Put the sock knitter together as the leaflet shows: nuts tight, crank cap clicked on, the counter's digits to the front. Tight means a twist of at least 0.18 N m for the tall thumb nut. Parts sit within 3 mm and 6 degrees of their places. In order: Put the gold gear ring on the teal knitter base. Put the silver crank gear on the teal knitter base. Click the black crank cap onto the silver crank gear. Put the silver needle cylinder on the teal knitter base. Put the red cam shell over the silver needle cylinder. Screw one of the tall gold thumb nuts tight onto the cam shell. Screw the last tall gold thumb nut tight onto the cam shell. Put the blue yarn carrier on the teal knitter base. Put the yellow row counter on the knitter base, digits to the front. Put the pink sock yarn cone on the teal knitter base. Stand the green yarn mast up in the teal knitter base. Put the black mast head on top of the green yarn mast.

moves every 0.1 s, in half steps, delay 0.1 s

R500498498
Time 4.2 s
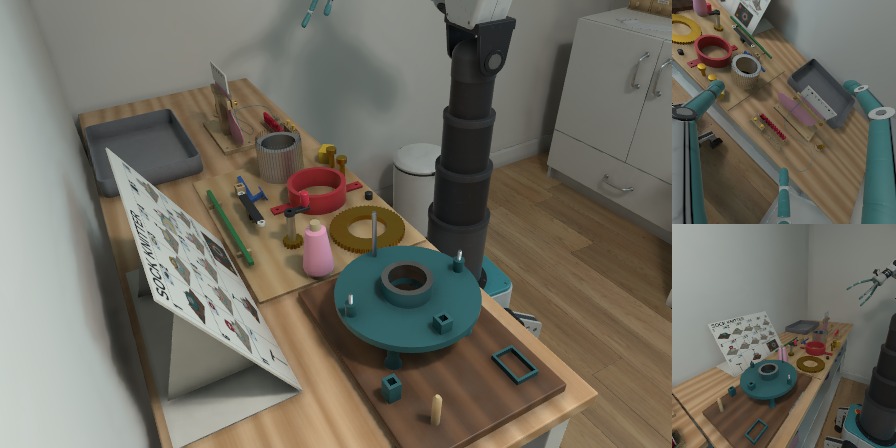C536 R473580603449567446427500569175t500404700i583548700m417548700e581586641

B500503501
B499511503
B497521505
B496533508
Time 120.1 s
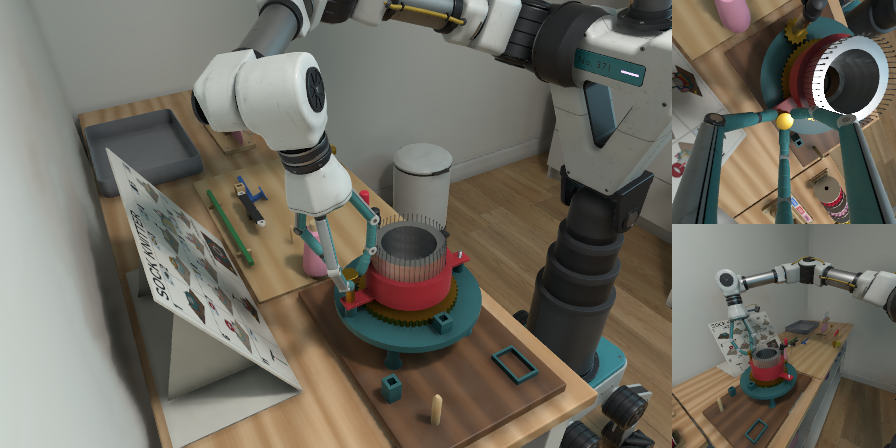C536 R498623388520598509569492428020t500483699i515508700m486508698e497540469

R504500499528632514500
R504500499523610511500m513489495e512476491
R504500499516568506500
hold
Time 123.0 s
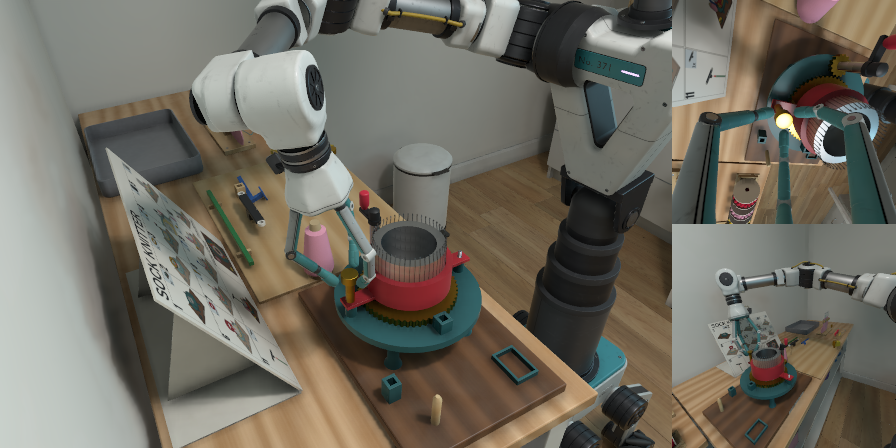C536 R498622388521597510588477541032t500477700i519511699m481511700e495547469

R502498500472366486500
R504498499472366486500e496522499
R504498499472368486500
R504498499472368488500
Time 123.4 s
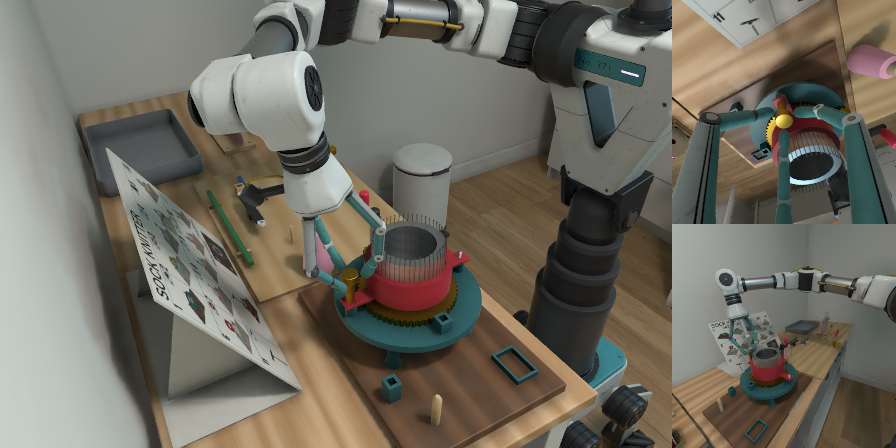C536 R498622388521597510530484594032t500477700i519511699m481511700e494551469

R502498500472366488500
R502498500472366486500
R502498500472366486500
R504498499472366486500e498516499
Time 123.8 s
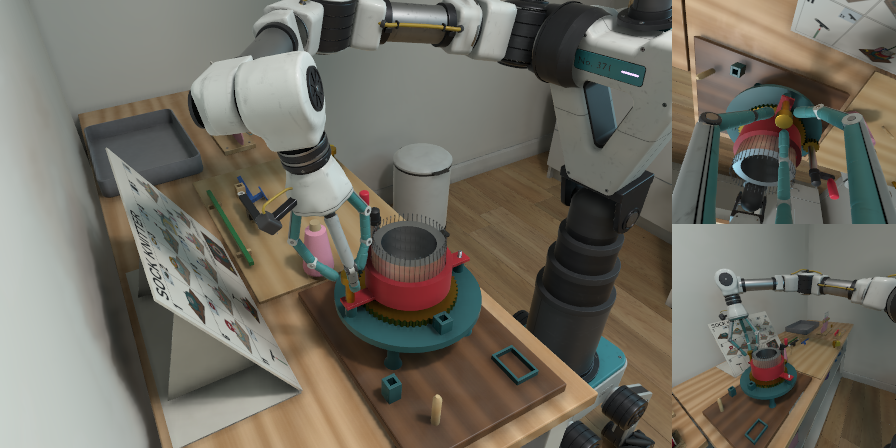C536 R498622388521597511453500588032t500477700i519511699m481511700e493555469

R504496499472366486500
R504498501472368486500
R504498499472368486500
R502498500472368488500
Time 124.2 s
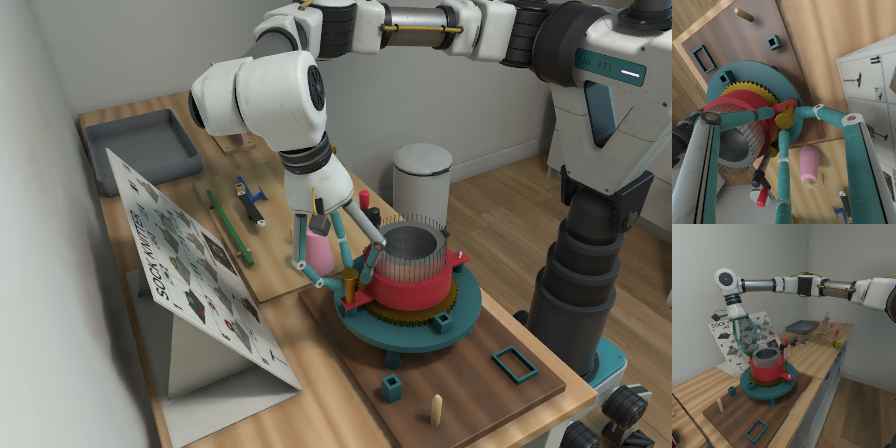C536 R498622388520597511405517527032t500477700i519511699m481511700e492557469

R502498500472366488500
R502498500472366488500
R502498500472366486500e498512499
R504498499472366486500
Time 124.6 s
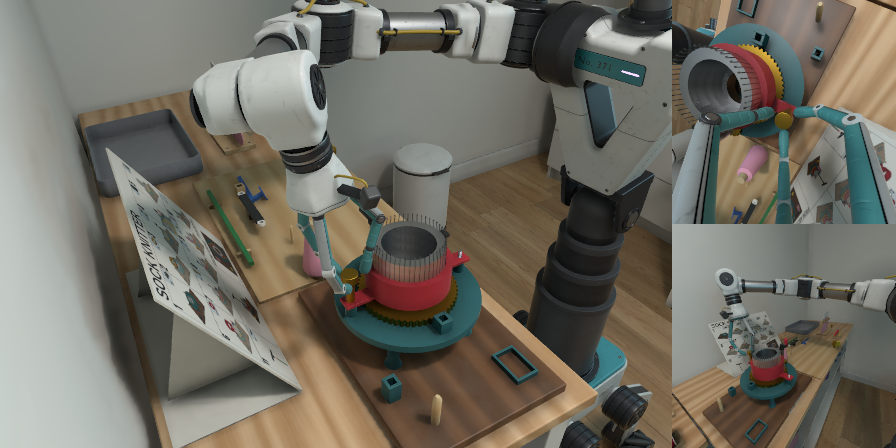C536 R498622388519598510417522449032t500477700i519511699m481511700e492560469

R504500499479390489500
R504502499486432493500
R502504500
hold
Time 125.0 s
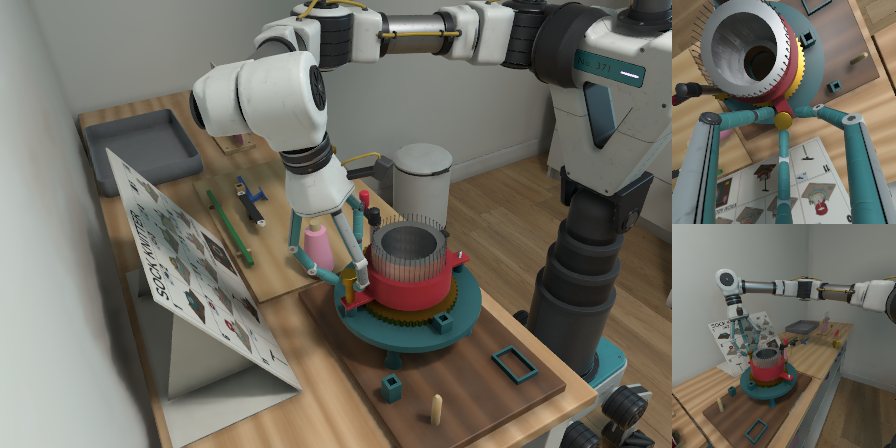C536 R498623387520598510453518414032t500477700i519511699m481511700e492562469

R502500500
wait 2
Rt500505500i496497500m505497500
hold
Rt500505500i496497500m505497500
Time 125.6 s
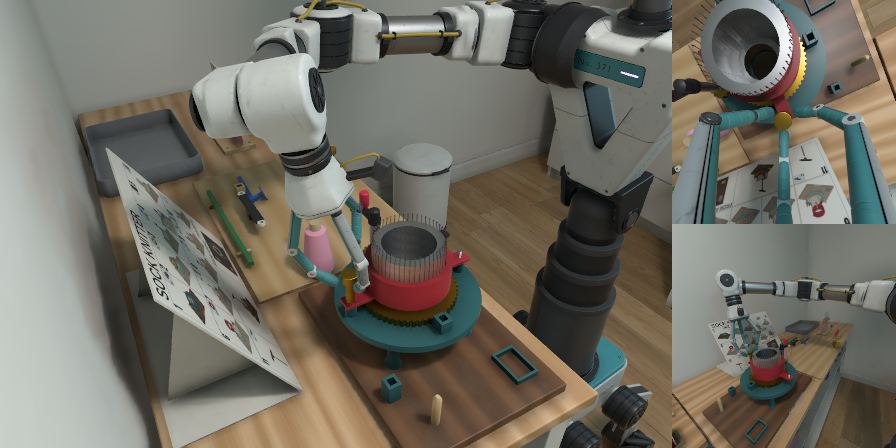C536 R498623387520598510453518414027t500480700i518510700m483510700e492562469

Rt500501500i496498500m501500500
Ri495498500
Rt500506498i493497498m508495497
Rt500511497i489494496m514492495
Ri489493495m514491495
R504498501505524503500t500510497m513492495
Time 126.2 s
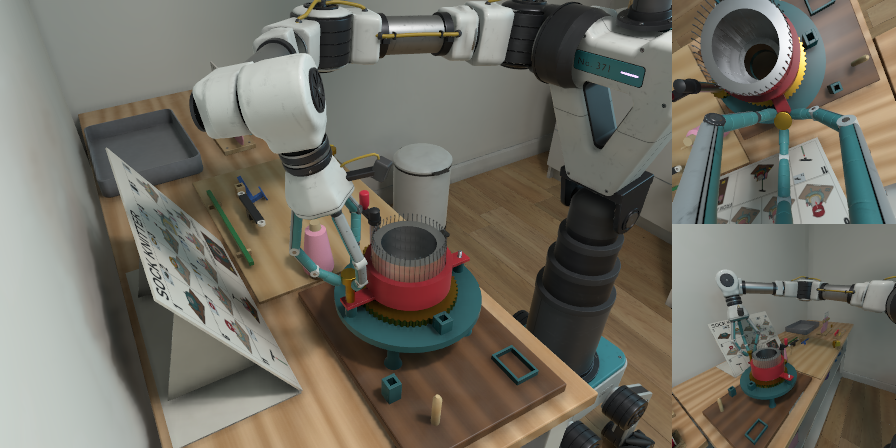C536 R498623387520598510453518414021t500482699i514508700m485509700e492562469

R504498499514566507500i489493495
R504498499523604511500
R504498499528626512500
R504498499528632514500e503484497
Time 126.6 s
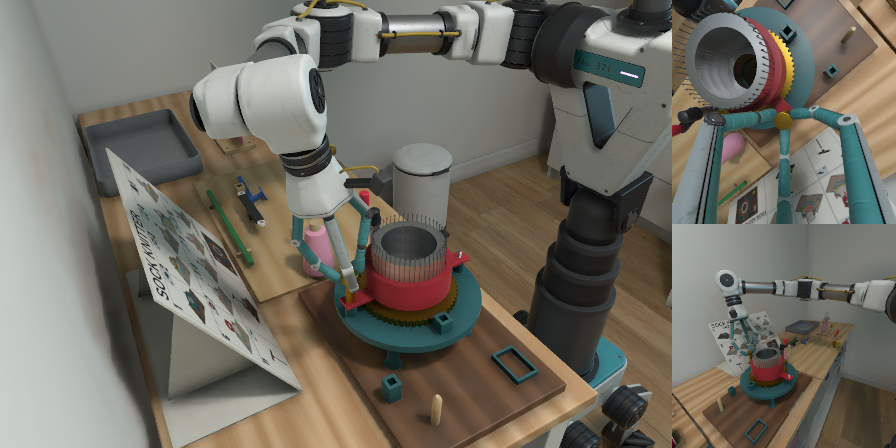C536 R498623388520597511417522449021t500483699i514508699m486509699e492561468

R504498499528634514500
R504496499528634514500i489495497m511490496
R504498499528634514500
R504498499528634514500t500510497i488494497m512489495
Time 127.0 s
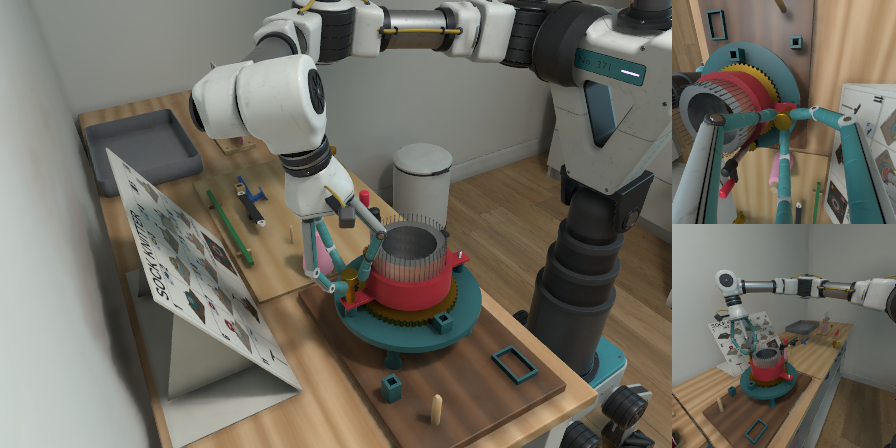C536 R498623387520597510405517527021t500483699i514508698m485509700e492558469

R504498501528634514500i489494497
R504498501528636514500t500509497e502480500
R504498499528636514500t500510497i487492496m514488494
R504498499530634513500t500511497i485491495m516487493
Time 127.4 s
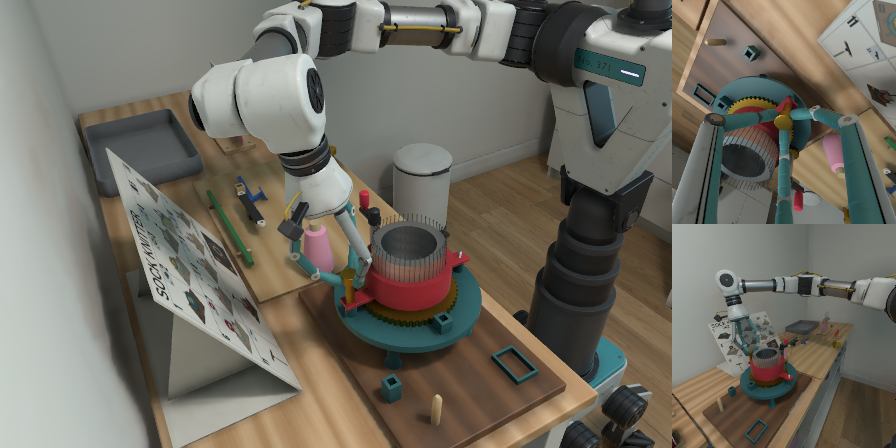C536 R498623388520597510454501589021t500484699i514509699m485509700e493555469

R504498499530634513500t500508498i488493496m512489494
R504500499528634514500t500509497i486493495m514488493
R504500499528634514500t500508498i487494496m512489494
R504498499528634514500i486493496m513488494
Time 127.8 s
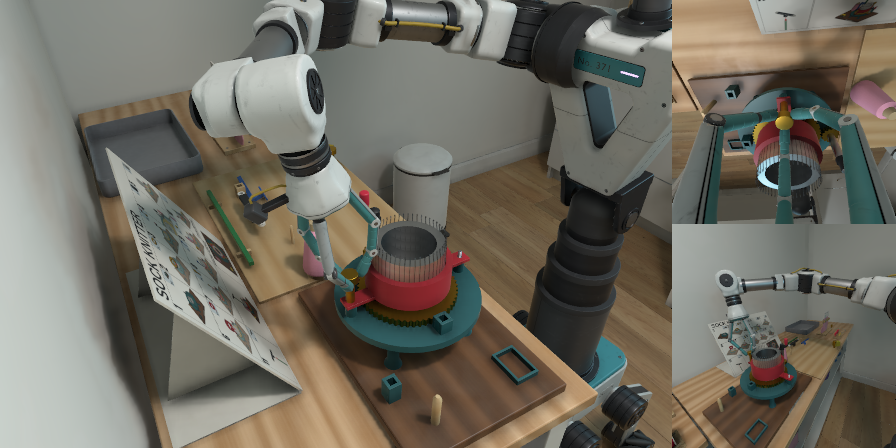C536 R498623388520597510531484594021t500484698i515508699m486510700e493552469

R502498500530636513500t500510497i484493494m514487493e506480501
R502500500530636513500t500508498i484494495m511488494
R502500501528634514500i485495495m510488495
R504500501523610511500
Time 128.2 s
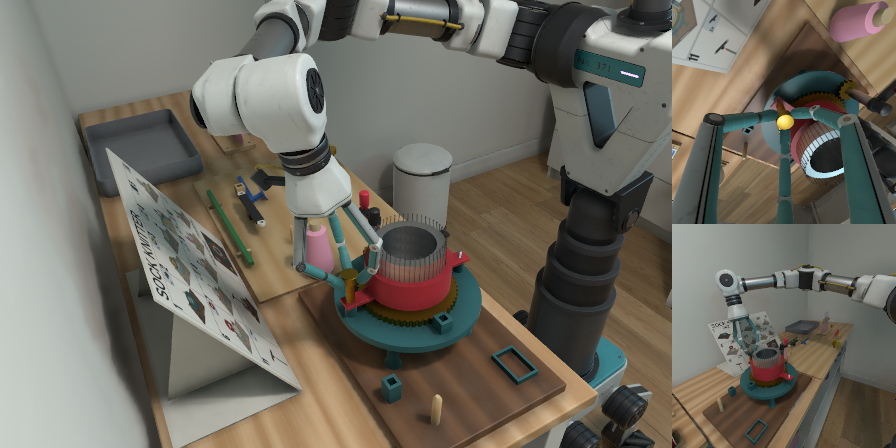C536 R498623387520598509589478539021t500484698i516508700m487509699e494548469

R504500501514568507500t500509498i483494493m512488494
R504498501507530503500t500510498i480493493m514487494
Rt500512497i478493492m515486493
hold
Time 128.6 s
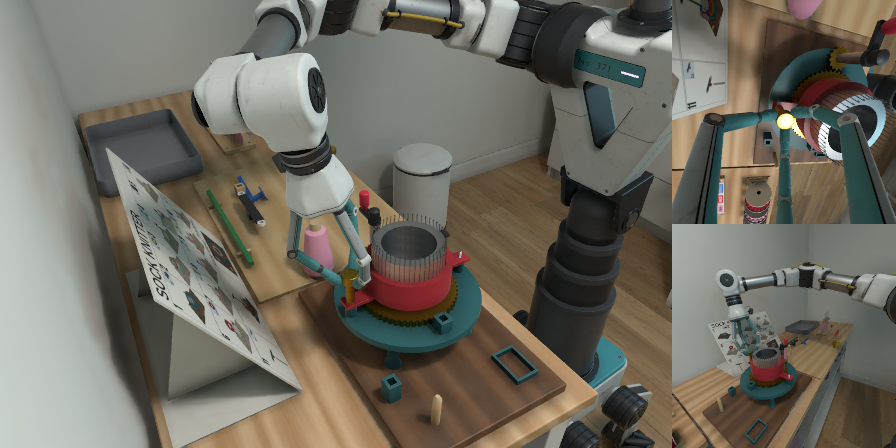C536 R498623387520598509597479509020t500484699i516507700m487509699e495546469

Rm514486493
Rt500506498i489497496m507493497
Rt500499500i500499500m500500501
Ri501500500m499500500
Rt500499500i501501500m499501500
Rt500499500i502502500m499501499
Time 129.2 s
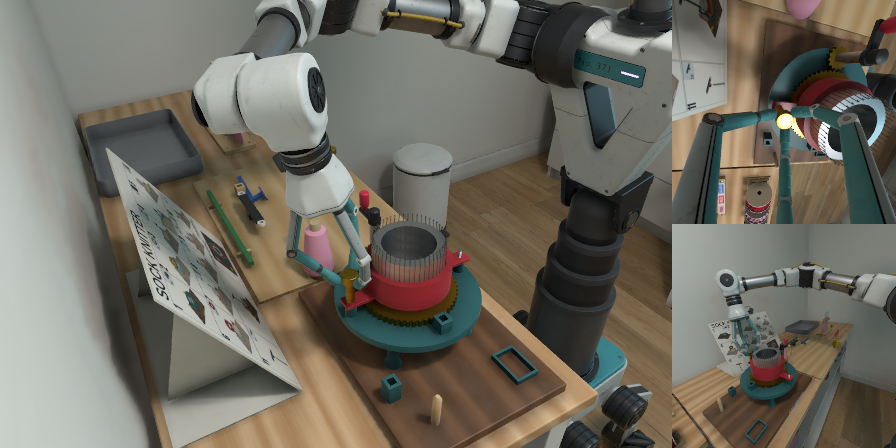C536 R498623388520598509597479509025t500481699i518508700m485510700e495546470

Rt500498500i502502500m498501500
Rt500497500i502502500m498501500
hold
Rt500499500m497501500
Ri500501499
R502496500m498500500
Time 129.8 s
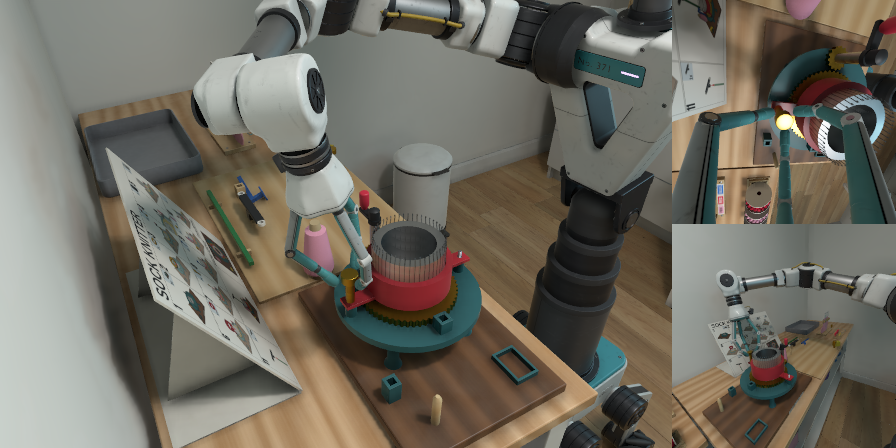C536 R498623388520597509597479509031t500478699i520510700m482512699e495547469

R502492500
R502490500497478497500t500499501i500501500
R504492499488436493500e500508498
R504496499479398491500
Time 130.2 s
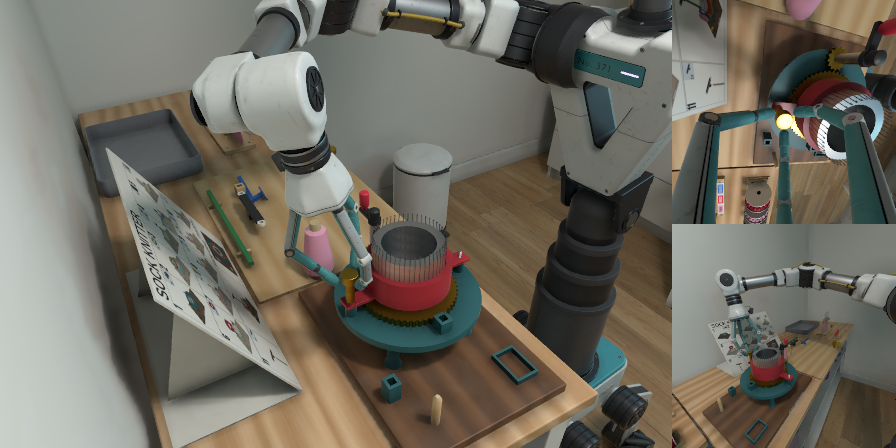C536 R498622388521597510596478516032t500478699i520511699m481511699e495547469

R504498499474380488500
R504498499478396495500
R506500501483436506500
R507502503486472518500
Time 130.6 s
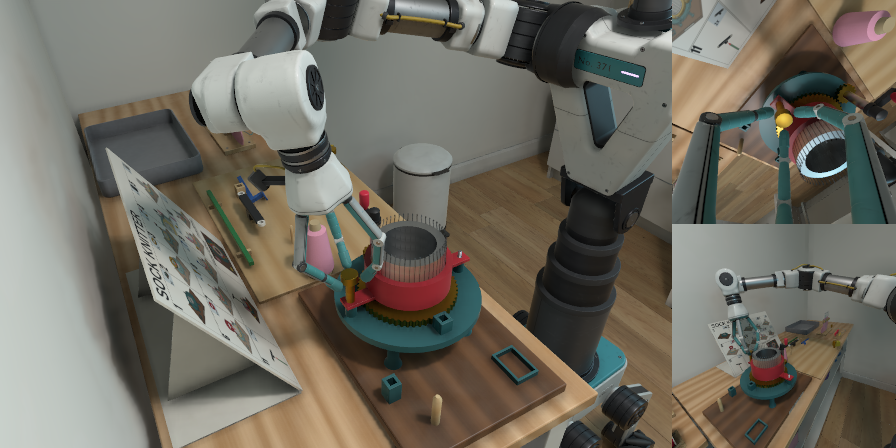C536 R498622388520598510566480572032t500477700i519511699m481511699e494549470

R509500504487494522500
R509500504490500519500
R506500501
hold
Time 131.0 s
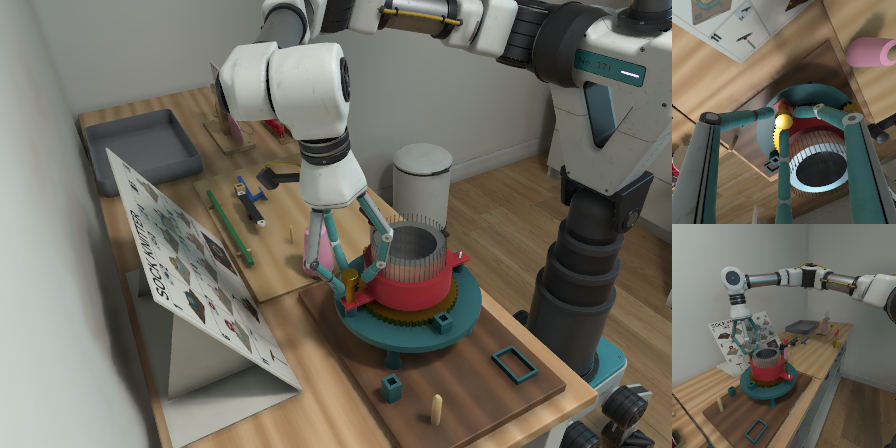C536 R498623388508600504563492577032t500477700i519511699m481511699e493546474

hold
Rt500504500i498499500m502498500
Rt500509500i493496500m507496500
Rt500502500i499499500m502499500
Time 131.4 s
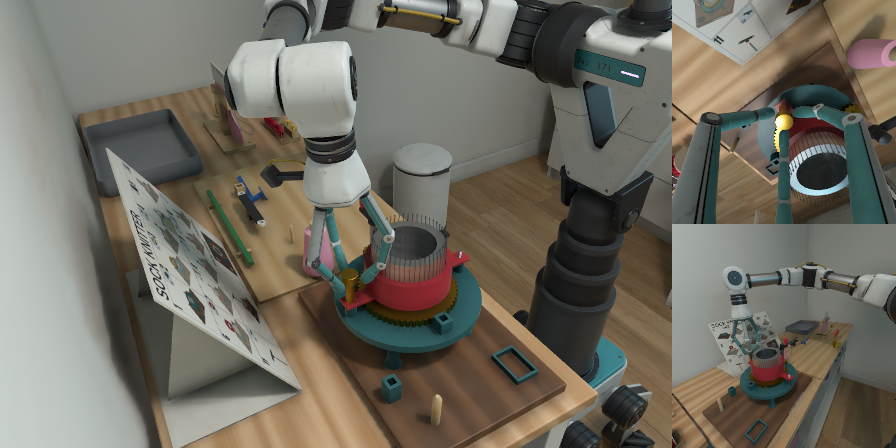C536 R498623388507600503563493577026t500481700i517510699m483510699e493546474

Rt500507497i492495497m509495497
Rt500514494i483490493m517490493
Rt500522492i474485489m526485489
R504498499500502502500t500520493
R504498501500510502500
R502496501500518502500m524486489
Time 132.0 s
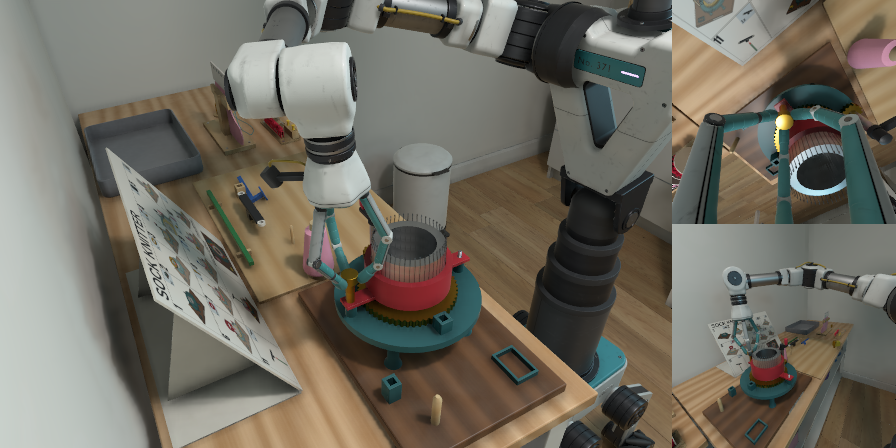C536 R498623388507600503564493577020t500484698i515508698m487508699e494546474

R502496500502526501500
R502498500502528501500
R502498500502526501500
R502498501500522500500i473488489m522484489
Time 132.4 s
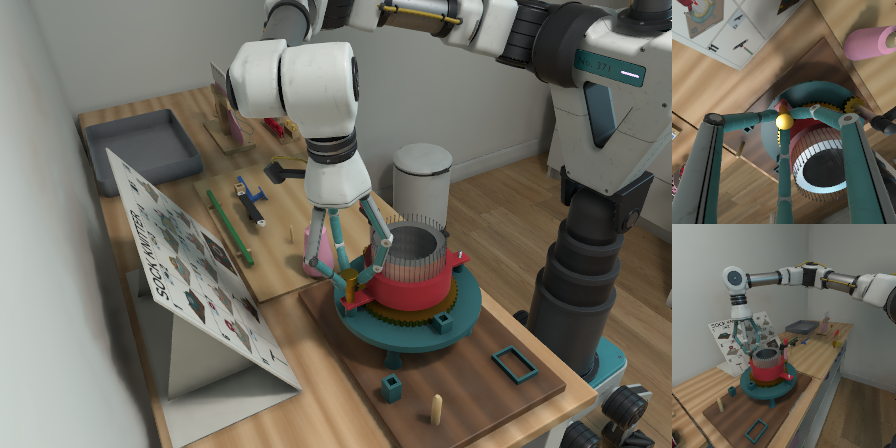C536 R498623387506600503574493567020t500484698i516507698m488509698e494545474

R502498501500520500500
R500498502502518500500i472490489m520483490
R502496501502518501500e501496498
R502496501502518501500
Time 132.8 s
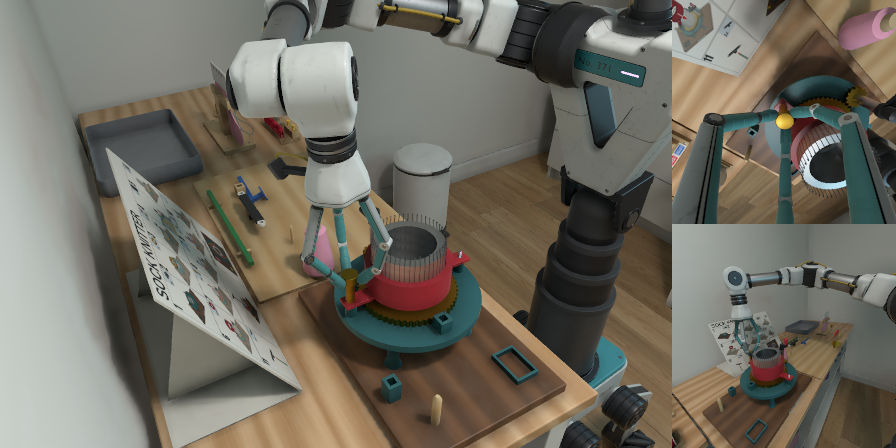C536 R498623387507600503581493558020t500484698i516506698m488509698e494545474

R502498501502518501500i471491489m520482490
R502498501502518500500
R502496501502518500500i471492489m519481490
R502496501500518502500
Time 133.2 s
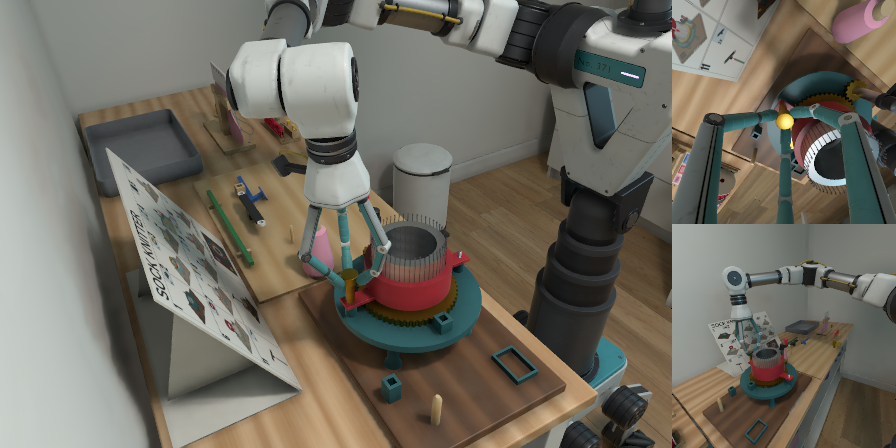C536 R498623387507600503587492549020t500484698i516506698m489510698e494544474

R502496501500520502500
R502498501500520502500i470493489m519479490
R502498501502520500500
R502498501502518500500
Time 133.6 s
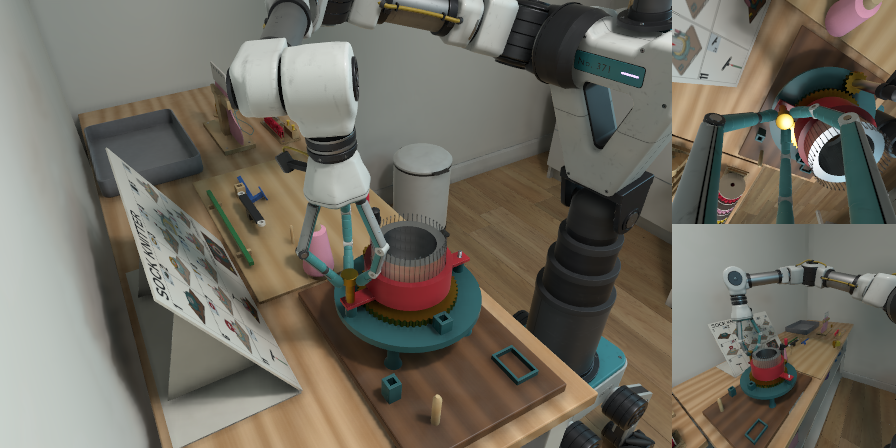C536 R498623387506600503592493540020t500484698i516506698m488510698e494544475

R502498501502518500500i470495489m518478489
R504498501502518501500
R504498501502518501500i470496489m518476489
R504498499502518501500
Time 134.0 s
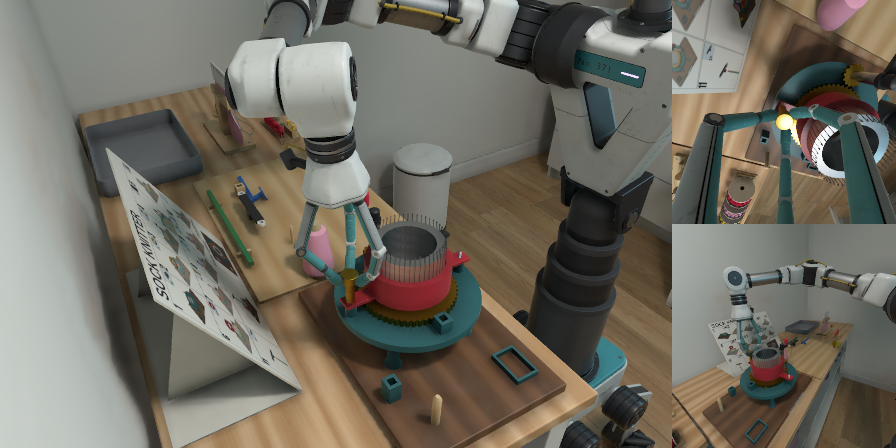C536 R498623388507600503595493530019t500484698i515506698m488510699e494543475

R504498499502518500500
R504498499500518500500
R504498501500514500500i469497489m517475489e500492500
hold
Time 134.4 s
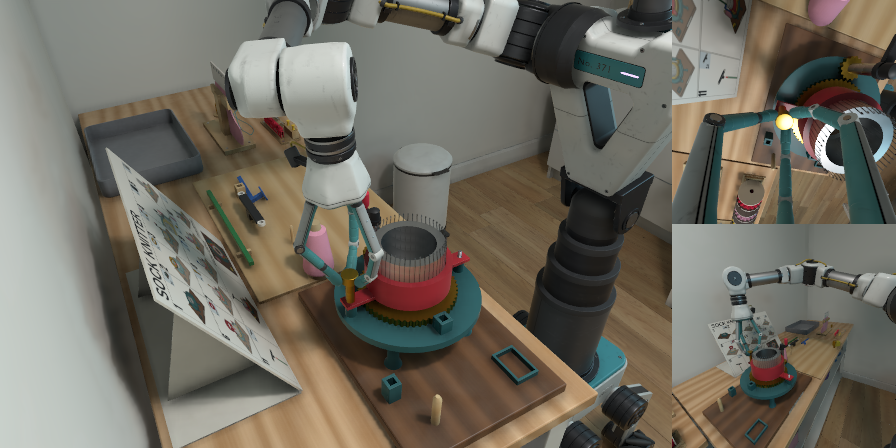C536 R498623388507600503598493521019t500484698i516506698m488510699e494543475

Rt501519494i468498489m517474489
hold
hold
Rt500510497i485497495m510488495
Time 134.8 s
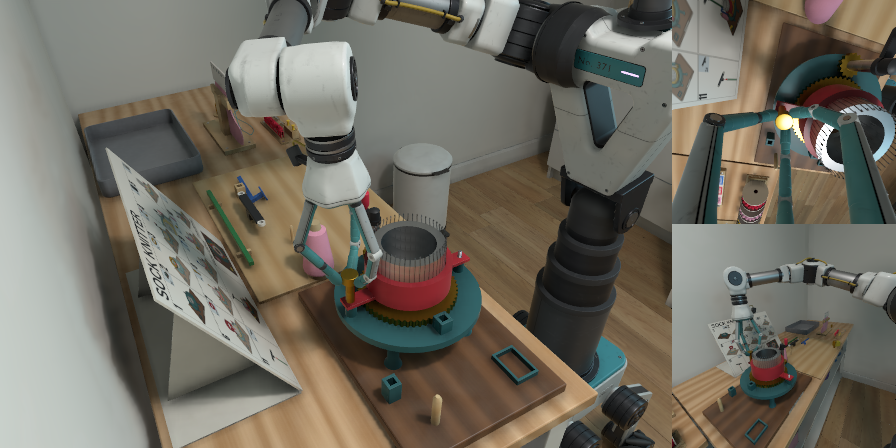C536 R498623388507600503598493519019t500484698i515506698m488510699e495542475

Rt500500499i500499500m501500500
Rt500499500i501501500m499500500
R502498500t500499500i501502500m498500500
Rt500499500i501502500m498500500
Rt500499500i501502500m498501500
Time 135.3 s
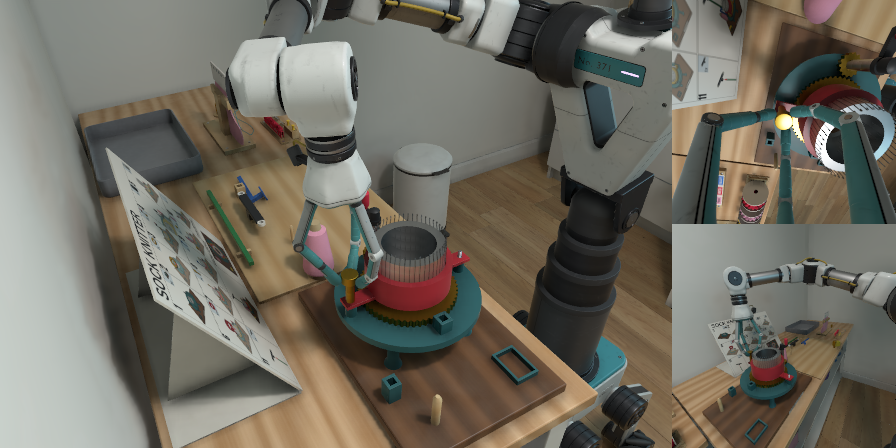C536 R498623388507600503598493518025t500481699i518507699m485511699e495542475

Ri501501500
Ri501501500m498501500
R501494498504500493500t500498500i501502500m497500500
R497492497511500479500i501503500
R495492495511478471500t500498501i500503501
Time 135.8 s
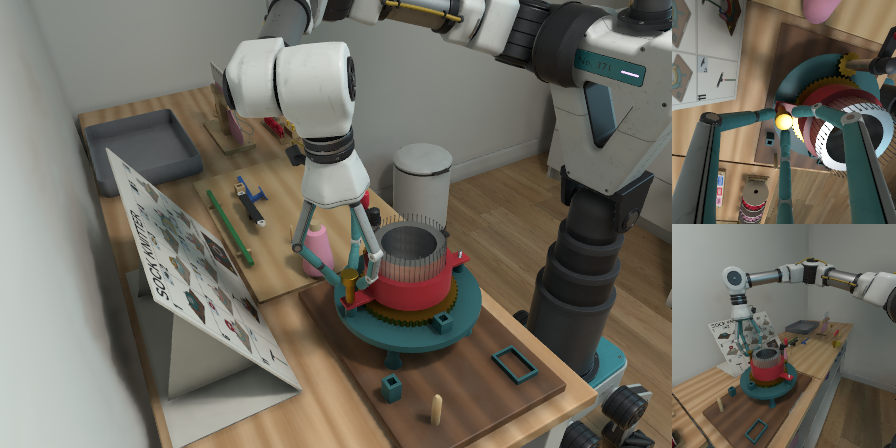C536 R498622388511599505598488518030t500479699i519509699m482512699e495543473

R497496497502442475500m499500501
R501496498488410482500
R504496499479392489500
R504498501478408495500
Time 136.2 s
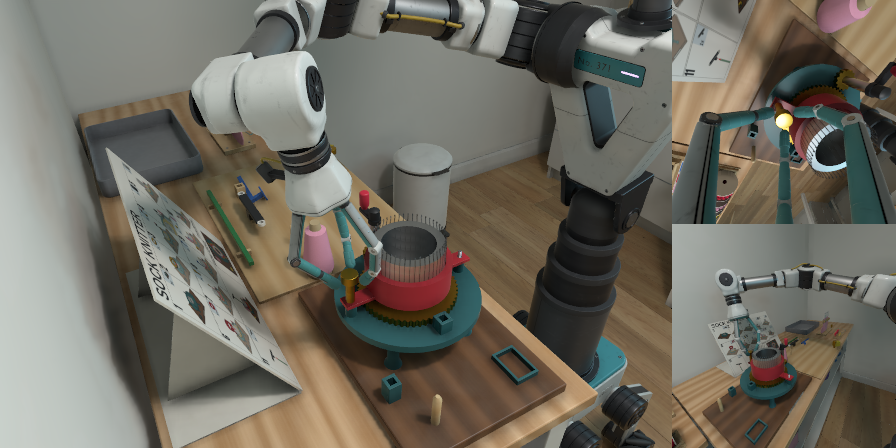C536 R498622388521597510579478558032t500478700i519511700m481512700e494549469

R504502501483442506500
R507502503488476517500
R509500504489494523500
R511500502491500521500
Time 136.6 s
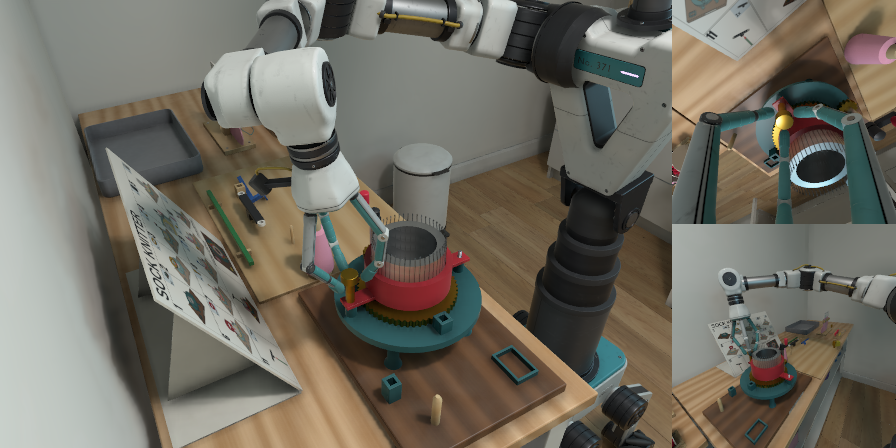C536 R498623388512599506562488577032t500478700i519511700m481512700e493548473

hold
hold
hold
hold
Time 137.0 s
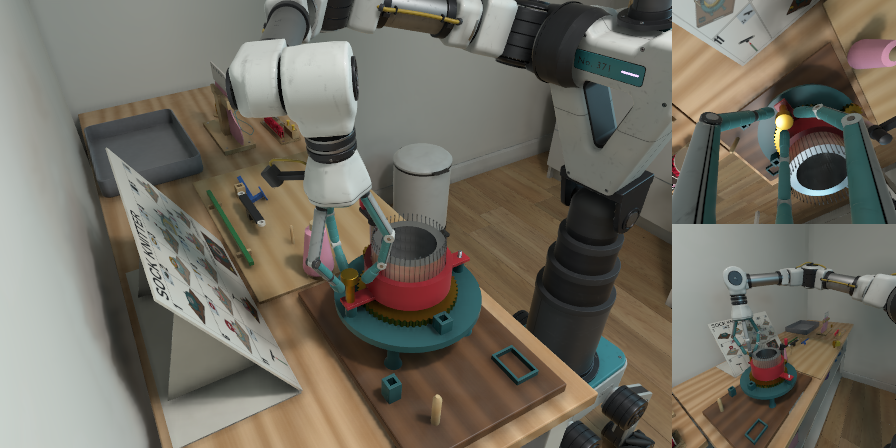C536 R498623388507600503563493577032t500478700i519511700m481512700e493547475

Rt500506500i495497500m505496500
Rt500511500i491495500
Rt500505500i495497500m505496500
Rt500500499i499500499m501499499
Rt500509496i489493495m511493495
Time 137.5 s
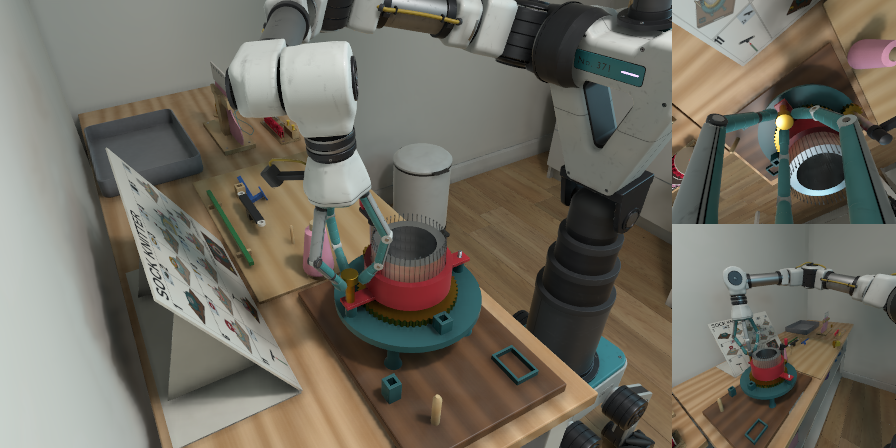C536 R498623388507600503563493577023t500482700i516509700m485509700e493546475

Rt500518494i479487491m521488491
Rt500521493i475485490m523487490
Rt500516495i480488492m519489493
R502496501500506500500
R502498501500514500500
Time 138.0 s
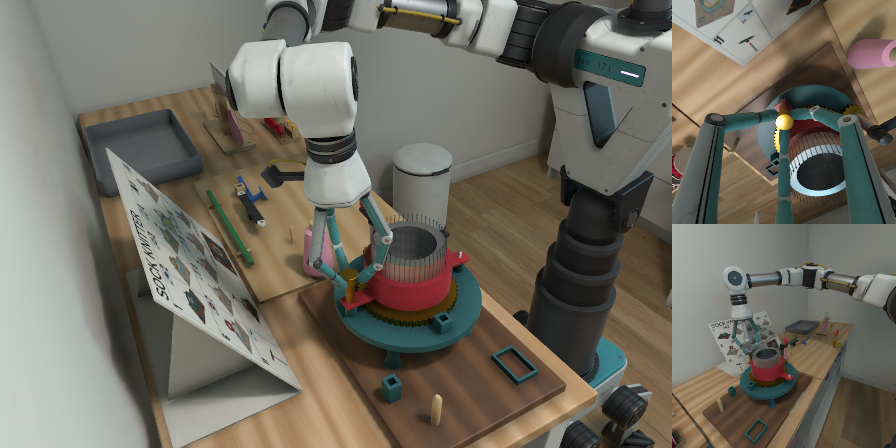C536 R498623388507600503564493577020t500484699i515509699m486508699e493547475

R502498500502522501500
R502498500502528501500
R502498500502528501500t500517495i479488492m519487492
R502498501502524501500t500519494i475487490m521485491
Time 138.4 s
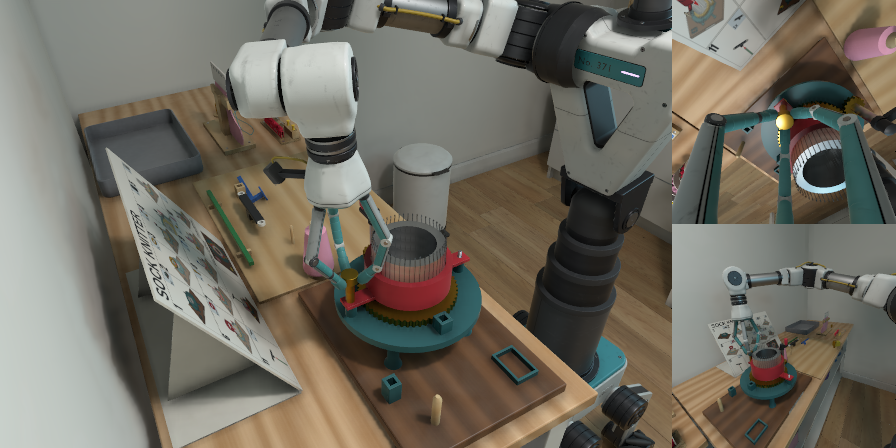C536 R498623387507600503574493567020t500484699i516507700m488509699e494546474

R502498501502520501500t500521493i471486488m523483489
R502498501502518500500t500522492i469486487m523481488
R502498501500518500500i469487487
R502498501500518500500i469489487
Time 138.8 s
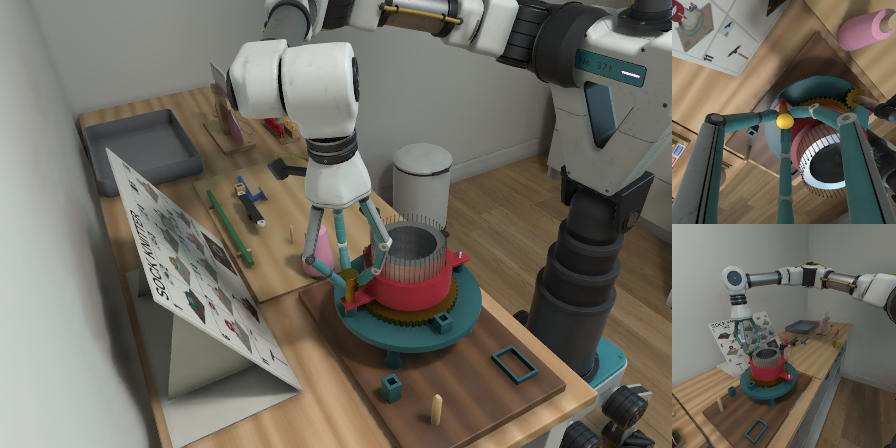C536 R498623387507600503581493558019t500484699i517506700m489510699e494546474

R502498501500518502500m521480489e502492500
R502498501502520501500
R502498501502520501500i467491487m520478489
R502498501502520500500
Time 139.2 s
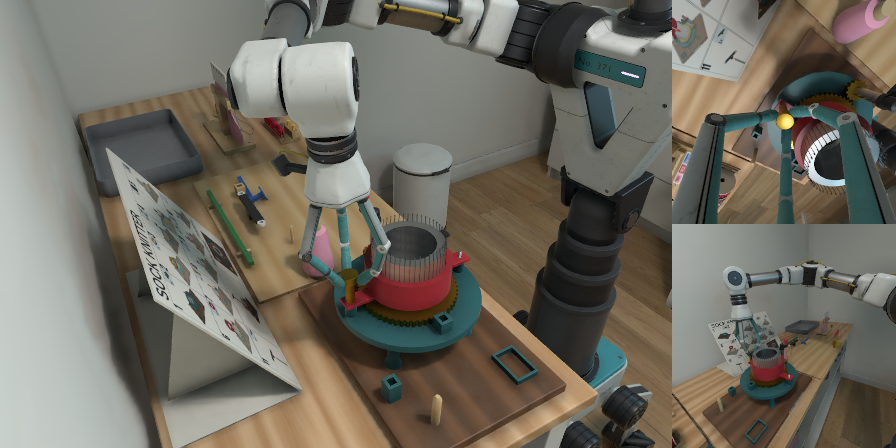C536 R498623387506600503587493549020t500484699i517505699m489511699e494544474

R502498501502518500500i467493487m519476489
R502498501502518500500
R502498501502518500500i466494487m518474488
R502496501500520502500
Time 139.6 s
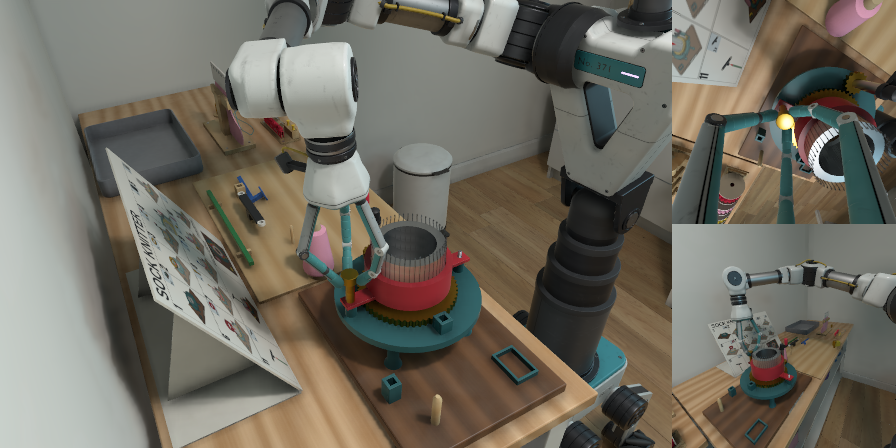C536 R498623387507600503591493540019t500484699i517504699m490511699e494544474

R502496501500520502500t501521492i465496487m517472488
R504498501502520501500
R504498501502520500500t501521492i464498487m517471488
R504498501502520500500
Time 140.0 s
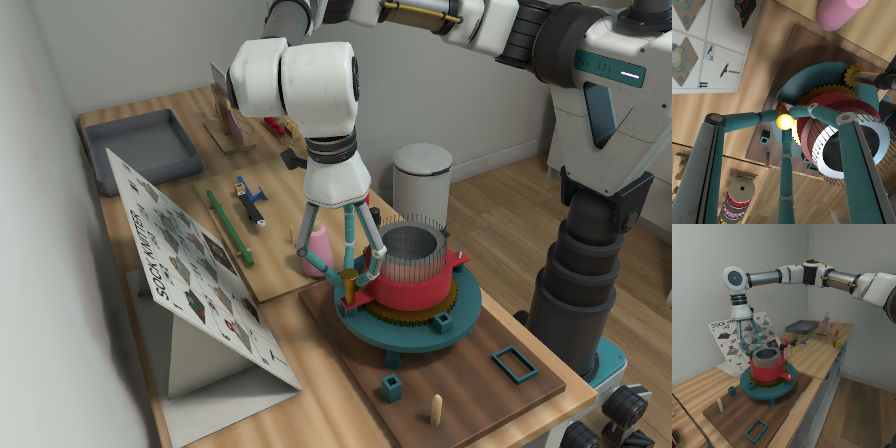C536 R498623387506600503595493530019t500484699i517504699m489511699e494543474

R504496501502520500500t501521493i464499487m516469488
R504496501502518500500
R504498501500516500500t501522493i463501487
Rt501522492m516468487
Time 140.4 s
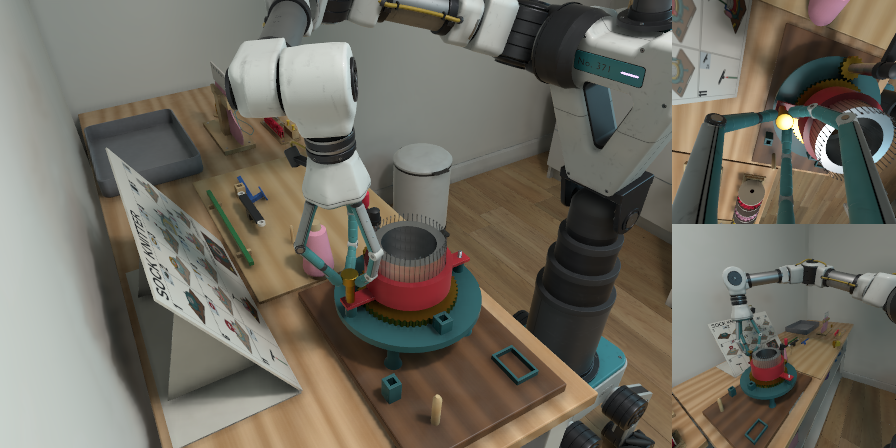C536 R498623388507600503597493521019t500484699i516504699m489511699e494543475

Rt501522492
Rt501522492
Rt501522493i466502488
Rt501522493
Rt501511497i485497495m512487495
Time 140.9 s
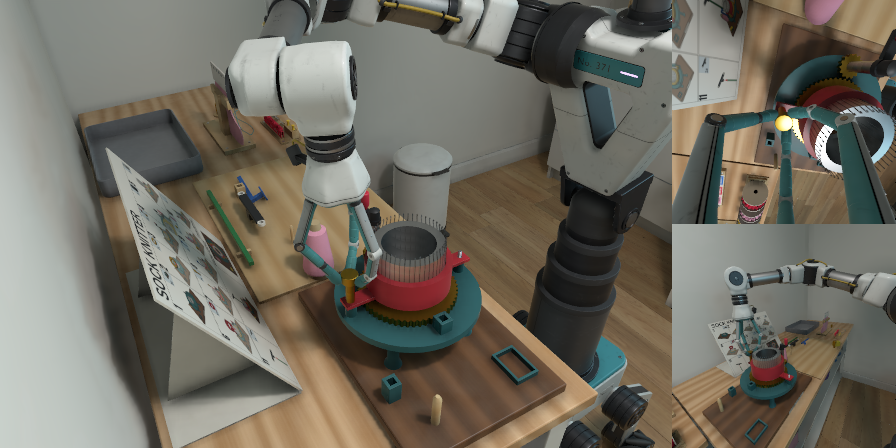C536 R498623388507600502598493519019t500484699i514504699m487511699e494543475

Rt500500499i499500500m500500501
Rt500499500i500501500m499500500
Rt500499500i500502500m498500500
Rt500499500i500503500m497500500
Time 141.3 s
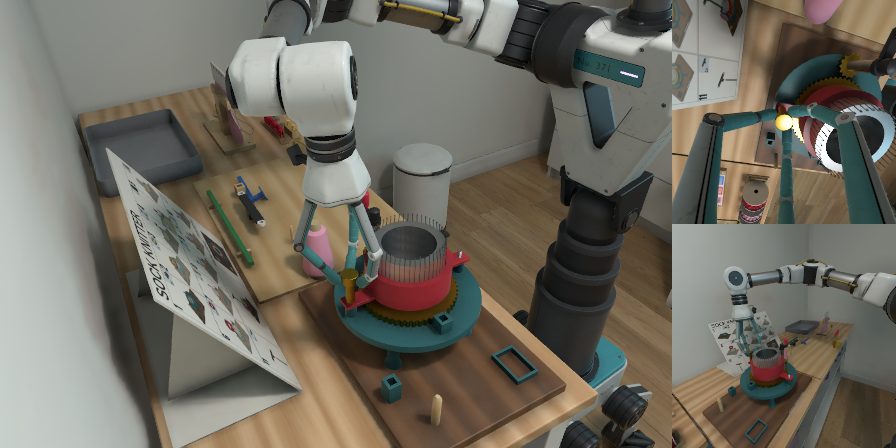C536 R498623388507600502598493519024t500482699i517504700m487513700e494543475

Rt500498500i501503500m497501500
Rt500493500i505506500m494502500
Rt500492500i505507500m494501500
Rt500496500i503505500m495499500
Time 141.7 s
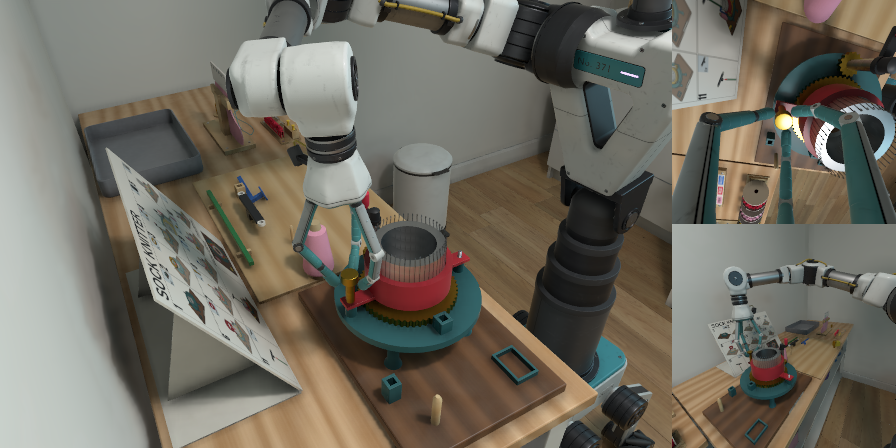C536 R498623388507600502598493518036t500475699i521510700m481514700e494543475

hold
R502486500t500502500
R500468498
R500444498
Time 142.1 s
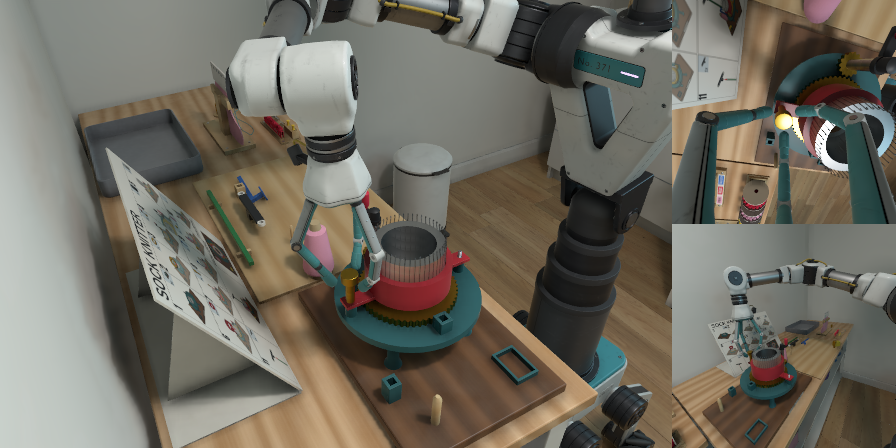C536 R498621388507600502598493518037t500475699i522512700m478513700e495542475

R500426498
R501410506502498501500
R502394516500494502500
R502404543500484500500
